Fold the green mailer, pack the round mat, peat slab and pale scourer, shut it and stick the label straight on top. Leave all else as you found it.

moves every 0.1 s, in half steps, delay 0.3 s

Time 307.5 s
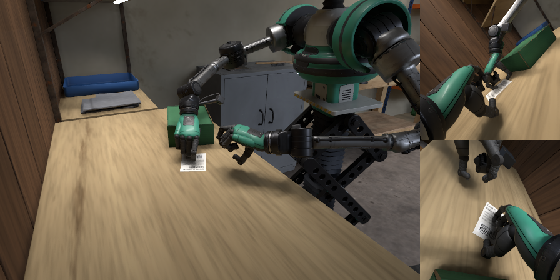C523 R488602444500600493502493400030t517515607i517577608m506543575r490540566l479539559e525534542 L511589428441575530567566466028t516483607i516424608m506456575r490460566l478461560e640561399

R508498491
R508498491496500501500t499506497
R507496490
R507496490497498500500t498506497
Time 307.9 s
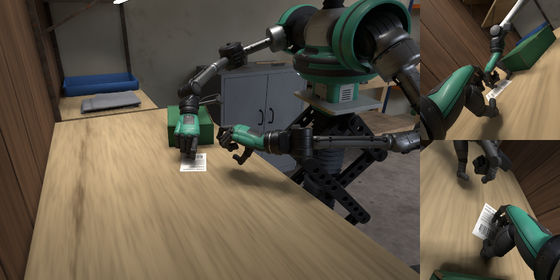C523 R488602444500599488502488401030t517515608i517577608m506543575r490540566l479539559e525535544 L511589428441575530567566466028t516483607i516424608m506456575r490460566l478461560e640561399

Rt498506497
R509494488
Rt498507496
Rt498507496
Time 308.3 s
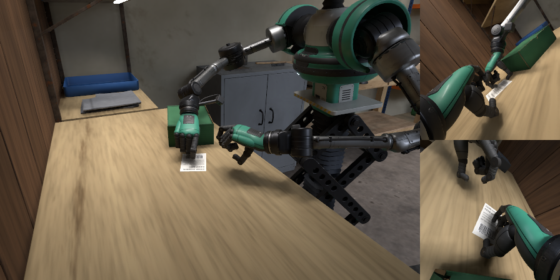C523 R488602444500599487502487401029t517516608i517577608m506543575r490540566l479539559e525536545 L511589428441575530567566466028t516483607i516424608m506456575r490460566l478461560e640561399

hold
Rt498506495
Rt497506495
hold
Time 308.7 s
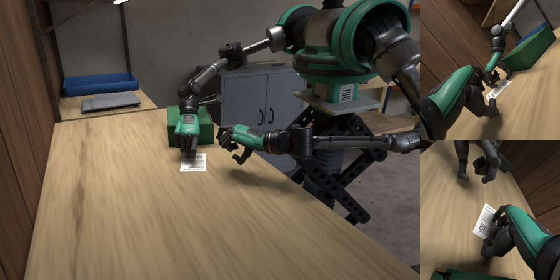C523 R488602444500599487502487401029t517516608i517577608m506543575r490540566l479539559e525536545 L511589428441575530567566466028t516483607i516424608m506456575r490460566l478461560e640561399

Rt497506495
R506492485
hold
R506490485
Rt497506494
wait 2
Rt497505494
R508490484
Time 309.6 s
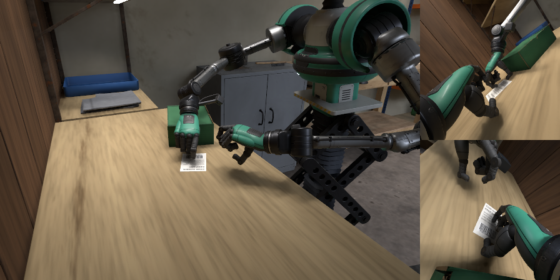C523 R488602445501599487502487401028t517517607i517577608m506543575r490540566l479539559e525536545 L511589428441575530567566466028t516483607i516424608m506456575r490460566l478461560e640561399

Rt496504494
hold
hold
R505490484t497504495
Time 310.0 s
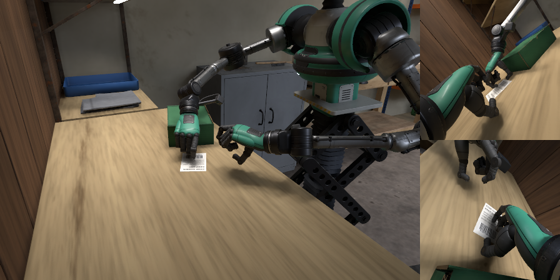C523 R488601445500599487502487401027t517518607i517577608m506543575r490540566l479539559e525536546 L511589428441575530567566466028t516483607i516424608m506456575r490460566l478461560e640561399

hold
R505490484t497503496
R508490484
hold
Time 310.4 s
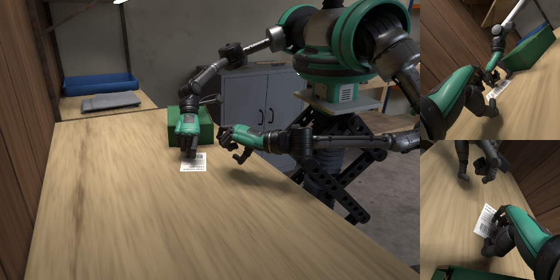C523 R488601445501599487502487401027t516518606i517577608m506543575r490540566l479539559e525536546 L511589428441575530567566466028t516483607i516424608m506456575r490460566l478461560e640561399

hold
Rt497503496
hold
hold
